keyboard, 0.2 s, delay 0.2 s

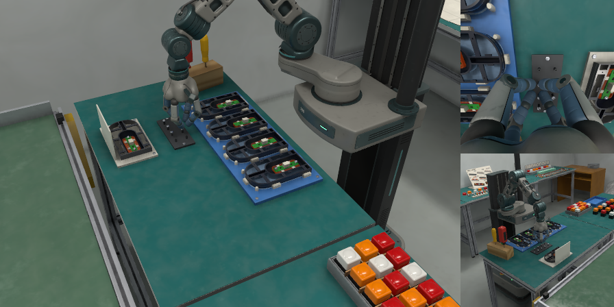R -156 819 1199, 1 100 -1, -95 1 32, 15, tips 0 -17 157, 17 0 157, 0 17 157, -17 0 157. Base. Camera 1675, -1 62 78, 100 1 0

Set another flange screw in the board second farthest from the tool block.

> a1 f6
